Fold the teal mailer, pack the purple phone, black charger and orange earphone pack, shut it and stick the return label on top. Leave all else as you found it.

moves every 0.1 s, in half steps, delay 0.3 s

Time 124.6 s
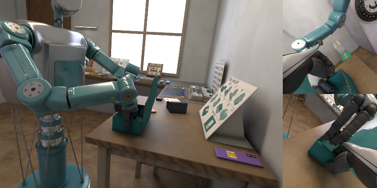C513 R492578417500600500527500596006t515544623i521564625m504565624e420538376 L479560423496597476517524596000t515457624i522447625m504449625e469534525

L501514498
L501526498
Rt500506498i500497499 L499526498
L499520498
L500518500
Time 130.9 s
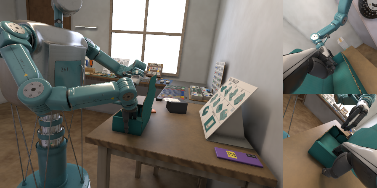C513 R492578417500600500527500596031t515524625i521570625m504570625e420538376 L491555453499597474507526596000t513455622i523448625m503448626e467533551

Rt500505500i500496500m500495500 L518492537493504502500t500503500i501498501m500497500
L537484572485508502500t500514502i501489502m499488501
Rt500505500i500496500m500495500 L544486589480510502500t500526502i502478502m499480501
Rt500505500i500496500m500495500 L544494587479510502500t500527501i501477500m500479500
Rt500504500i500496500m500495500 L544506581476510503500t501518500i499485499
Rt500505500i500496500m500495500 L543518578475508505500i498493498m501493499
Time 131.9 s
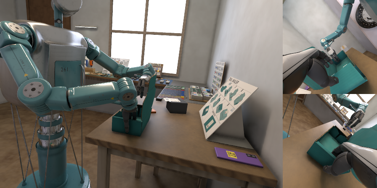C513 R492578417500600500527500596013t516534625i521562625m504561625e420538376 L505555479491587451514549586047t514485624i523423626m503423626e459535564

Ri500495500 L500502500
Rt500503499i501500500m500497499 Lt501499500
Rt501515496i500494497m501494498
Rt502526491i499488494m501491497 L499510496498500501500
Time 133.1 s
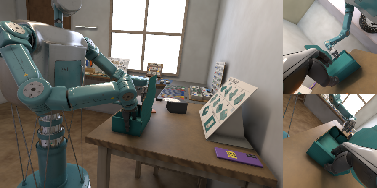C513 R492578417500600500527500596004t516538624i523556625m503557625e420538376 L508568480489575434512567574046t515484624i521422626m504422626e456543558

L491496460525508495500
L492498458531510493500
L493502454538508491500e538466478
L491512460545506491500
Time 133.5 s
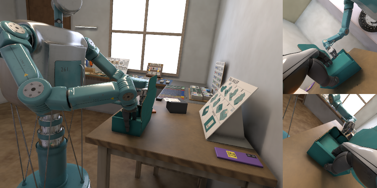C513 R492578417500600500527500596004t516538624i521556625m503557625e420538376 L506569473488580441515560578047t515484624i521422626m504422626e459541554

L494524473550504488500
L496532486552502487500
L499532496552500487500
L500522500541500490500
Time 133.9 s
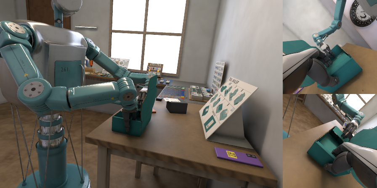C513 R492578416500600500527500596004t516538624i521556625m503557625e420538376 L505572465492596472524529593047t515485624i521423626m504422626e467534549

L501510502521500494500m500501499
Li500500499
hold
hold
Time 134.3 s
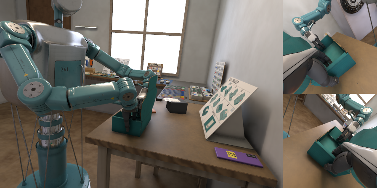C513 R492578417500600500527500596004t516538624i521556625m503557625e420538376 L505576465500600500525500597047t515484624i521422626m504422626e471530544

hold
hold
Rt504528487m502487494 L500498500
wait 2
Lm501500500
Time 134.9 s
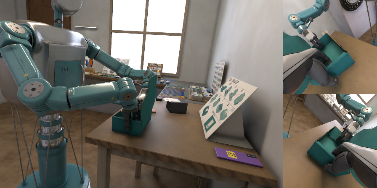C513 R492578417500600500527500596004t516538624i521556625m504557625e420538376 L505577465500600500525500597047t515484624i521422625m504422625e471530544

Li500500501m501500501
hold
Lt500498500i500502500
Lt500495500i500506500m499500500
L501502502
Lt500496500i500499500
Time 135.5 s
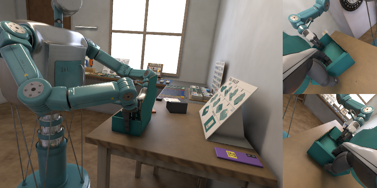C513 R492578417500600500527500596004t516538624i522556625m505556625e420538376 L505576465500600500525500597046t515484624i521422626m505422626e471530544

L503502505t500497500
Lt500497500
L503502503t500497500
Lt500497500
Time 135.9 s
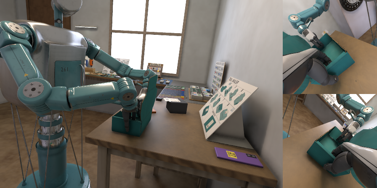C513 R492578417500600500527500596004t516538624i522556625m505556625e420538376 L505577466500600500525500597041t515478624i522423626m504422626e471530544

L501500502t500497500
L501500502t500497500
L501502502t500497500
L501502502t500497500
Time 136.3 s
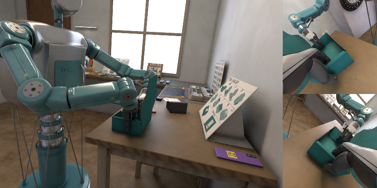C513 R492578417500600500527500596003t517538624i522556625m505556625e420538376 L506577466500600500525500597038t515475624i522422626m504421626e471530544

hold
Lt500497500
hold
Lt499498500
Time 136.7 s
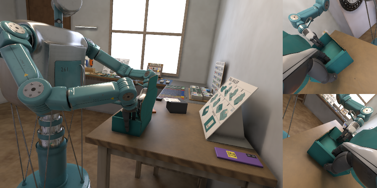C513 R492578417500600500527500596003t517538624i522556625m505556625e420538376 L506577467500600500525500597035t516472624i522422626m504421626e471530544

Lt499498500
hold
Rm500487493 Lt500498500
Lt500498500
Lt500498500
Lt500498500
Lt500497500
Lt500497499i499504499m500503499
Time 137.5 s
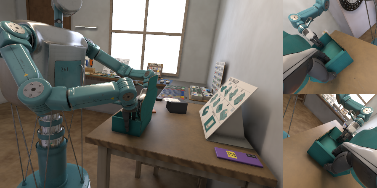C513 R492578417500600500527500596003t517538624i522556625m506556625e420538376 L506577467500600500525500597030t515467624i522422626m504421626e471530544

Lt501487495i499511498m500507498
Lt503477490i499518496m500510497
Lt503475489i500517497m500509498
Lm500506499
Lt502481492i500510498m500504500
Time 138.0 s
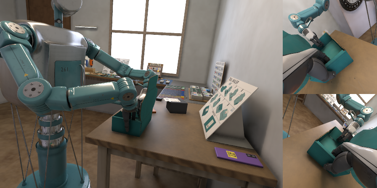C513 R492578416500600499527501596003t517538624i522556625m506556625e420538376 L506577467500600501525499597015t515460622i521431624m504428624e471530544

Ri498485493 Lt502482492i500508497m500503499
Rt501515495i499492497m499494497 Lt502481492i499510497m500503500
Rt501500500i501500500m500499500 Lm501504499
Rt500499500i501501500m500501500 Lt502480491i500511497
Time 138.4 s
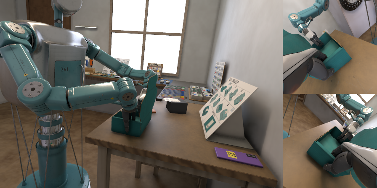C513 R491578416500600499527501596004t517537625i521555624m506555625e420538376 L506577468500600501525499597005t516455621i521436623m504434623e471530545

Rt500500499i501502500m501502500 Lm500505499
Rt500501499i500503500m501503500 Li500513496
Rt500501499i500504500m500504500
Rt500495499i500509500m500509500 Lt502480491m500506498
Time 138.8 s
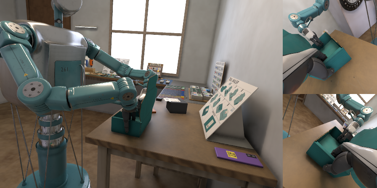C513 R492578416500600499527501596009t517532625i521556624m505556625e420538376 L506577467500600501525499597004t516454621i521436624m505434623e471530545

Rt499489499i500514501m499514500
Rt499486499i500513501m499513501
Rt499490499 Li499515495m501507497
Rt500497500m499504500
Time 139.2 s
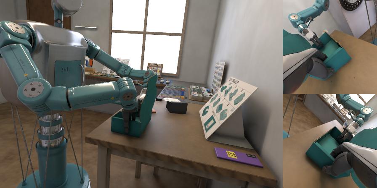C513 R492578416500600500527500596021t516528625i521563624m506563625e420538376 L506577467500600500525500597004t516454622i521436624m504434624e471530544

Rt500502500
hold
hold
R500466500t500503500i500497500m500497500
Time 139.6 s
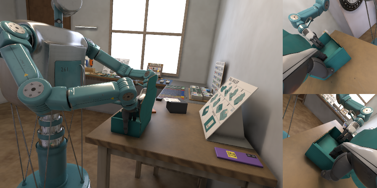C513 R492578417500600500527500596041t515518624i521574625m504574625e420538376 L506577467500600500525500597004t516454622i521435624m505434624e471530544

R500430500t500504500i500495500m500495500
R500414500t500504500i500495500 Lt501481490m500508497
R498418508502502499500t500503500i500495500m500495500
R493438536514508496500t500503500i500495500m500495500
R484460564525516493500t500503500i500495500m500495500
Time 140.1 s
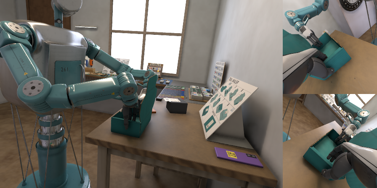C513 R492569417500600500527500596033t515522624i521570625m504571625e422534375 L506577467500600500525500597004t516454622i521435624m505434624e471530544

R479476583533520489500t500503500i500495500m500495500e467542505
R479484583533520489500t499503500i500495500m500495500
R485492554521512492500t499503500i500495500m500495500
R495498522t500504500i500495500m500495500
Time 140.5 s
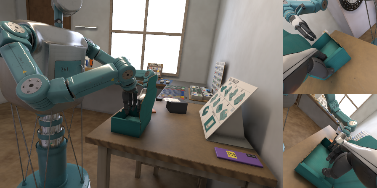C513 R490557426505599511534488593024t516525624i521564625m504565625e419538374 L506577467500600500525500597004t516454622i521435624m504434624e471530544

Rt500504500i500495500m500495500 Lt501482491m500509496
Rt500504500i500494500m500495500
Rt500504500i500494500m500495500
Rt500504501i500495500m500495500
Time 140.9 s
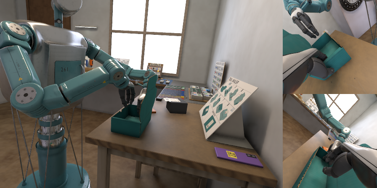C513 R487555436511597523540475588014t515529624i521558626m504559625e416542376 L506577467500600500525500597004t516454622i521435624m504434624e471530544

Rt500504501m500496500
R501502509t500505500 Lt500486494i500511497m500508497
R503504530500498500500t500507500 Lt499491496i500508498m500506497
R506506550499496502500t500507500 Lt499494498i500506499m500505498
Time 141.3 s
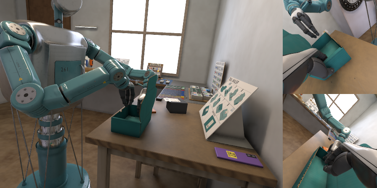C513 R488556436511597523540474588003t515534625i521552626m504552626e416542376 L506577467500600500525500597004t516454622i521435624m504434623e471530544

R506508556499496502500t500503499i500499499m500499499 Lt499495498i500505499m500504498
R506508556498496499500t500505498i499497498m500498499 L500502500t499496499i500503499m500503499
R506508556t500505497i499496498 Lt499495498
R505506558500496500500t500504499 Li500502499m501502499
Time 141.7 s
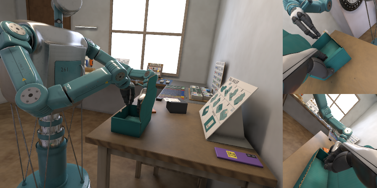C513 R489557445509597523538475589000t515540625i521551626m504551625e419542381 L506577467500600500525500597005t515455623i521436625m504435623e471530544

R508506557500496500500i500497499
R508508557500496500500 L500502500t500496499m500502500
R506508556500496500500t501504499
R504506547
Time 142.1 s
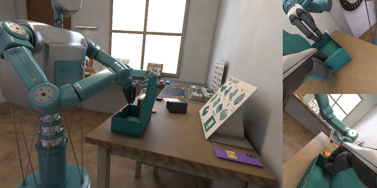C513 R490558456509597523536476590000t515541624i521551625m504550625e423543388 L506577467500600500525500597006t515455623i522435625m504434623e471530544

R503504526 Li500502500
hold
R500500500
Li500503499
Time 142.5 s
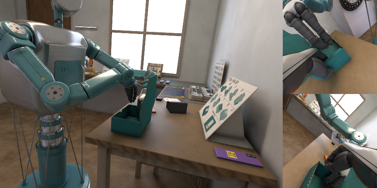C513 R491560466508597523534476591000t515541624i521551625m504550625e427542394 L506578467500600500525500597006t515456623i522435625m504434624e471530544

hold
R500510500
R499524502
R499528502
R501520502
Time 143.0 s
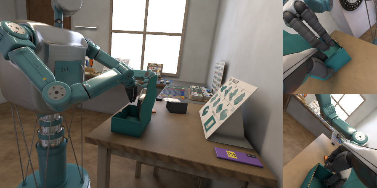C513 R491560467508597523534476591000t515541624i521551625m504550625e426543395 L506578467500600500525500597006t515456623i522435625m504434624e471530544

R502516501
R500514500
R498514499i500495499m500498500
R498520499i500493498
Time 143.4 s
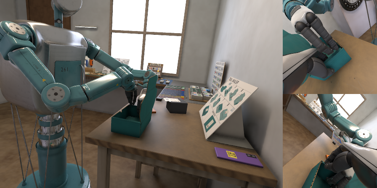C513 R491565467508597523534476591000t515541624i521551625m504550625e425544395 L506578467500600500525500597006t515456623i522435625m504434624e471530544

R498526499i500497499m500501500
R498530499t501503499i499499499
R497532497
Rt501504498i499498499
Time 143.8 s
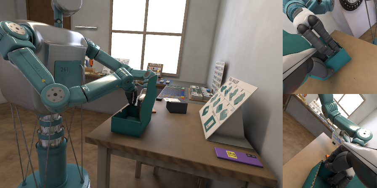C513 R491565467509597524534474591000t515540625i522549625m504548625e425545395 L506578467500600500525500597006t515456623i522435625m504434624e471530544

hold
Ri500497499
hold
hold
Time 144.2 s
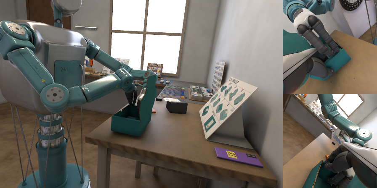C513 R491565468509596525534473590000t515541624i521551625m504549624e424545395 L506578467500600500525500597006t515456623i522435625m504434624e471530544

R499532498t500503499 Lt501493498i499504500m500504499
Lt503484493i499509497m501506497
Lt504476488i499514495m501509496
hold
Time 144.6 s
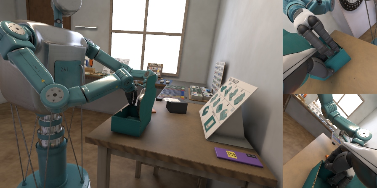C513 R491565467509596525534473590000t515541624i521551625m504549624e424545395 L506578467500600500525500597006t515456623i522435625m504434624e471530544

Li499514496
hold
hold
Lt503483493i500510497m500507497
Lt502487495i500507498m500506498
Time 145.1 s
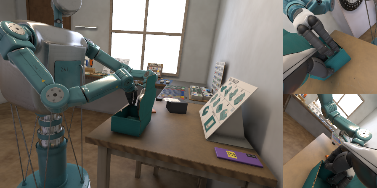C513 R491565468509596525534473590000t515540624i521550625m504549624e424545395 L506578467500600500525500597005t515456623i521436625m504435624e471530544

Lt502490496i500505498m500505498
Lt502492497i500504499m500504498
Lt501493498i500503500m500504499
Lt501494498i500502500m500503499
Lt501495498
Lm500502499
Lt501494498m500503499
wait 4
L504504499t501495498m500502499
hold
hold
hold
R499502496 Lt500497500i500501500m500501500
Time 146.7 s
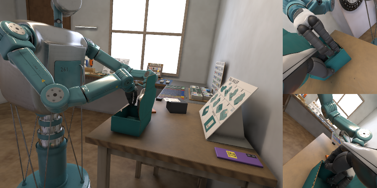C513 R491565468509596525534473590000t515540624i521550625m504549624e424545395 L506578467500600500525500597006t515456624i521436625m504435624e471530544

R497476491 Lt500500501i499500500m500500501
R496460465498502499500m500499500 Lt500501500i500499500m500499500
R493460433501506498500t501504499m500499500 Lt500502500i500498500m500498500
R489474405500508500500 Lt500503499i500498500m500498499
R489482394502510501500 Li500497500m500497500
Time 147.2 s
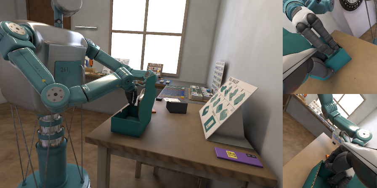C513 R491562466508597523534475591000t515541624i521550625m504550624e425543393 L506578467500600500525500597007t515457624i521435626m504434625e471530544

R490486390502510501500 Lt500514500i500492500m500491501
R489490398500510500500 Lt500517501m500491501
R493494435500506500500t500503499 Li500496500m500495501
Lt500508500i500501500m500499500
